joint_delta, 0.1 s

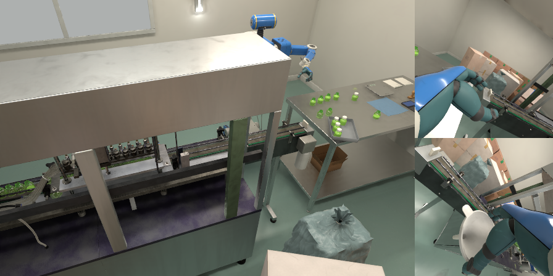R joints 98 72 -74 125 74 -105 79, 499 -215 1178, -10 -31 -94, 96 -29 -1, 96, tips 15 -17 120, 21 107 123, 4 100 126. L joints -1 84 -4 139 24 -27 141, 508 197 1161, 42 -87 -27, -90 -43 0, 60, tips 15 -9 124, 24 -84 125, 7 -84 125. Torso joints 653. Base. Camera 2240 -1235 2236, -73 25 -63, 32 95 0

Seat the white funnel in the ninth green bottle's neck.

R500500500499500501499495t499504501i500497501m500495501 L502500498499500500500501t500500500i500500500m500500500 B498437500
